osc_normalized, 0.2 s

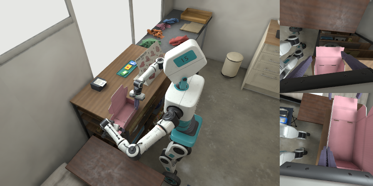R 427 41 904, 0 24 -97, 100 -2 -1, 3. L 482 303 896, 8 -41 -91, 98 18 0, 127. Base. Camera -132 949 2232, 34 -60 -73, -89 -45 -4

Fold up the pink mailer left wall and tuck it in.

[0.013, -0.003, -0.001, 0.000, 0.000, 0.000, 1.00, 0.008, -0.004, -0.005, 0.000, 0.000, 0.000, -0.98, 0.000, 0.000, 0.000]
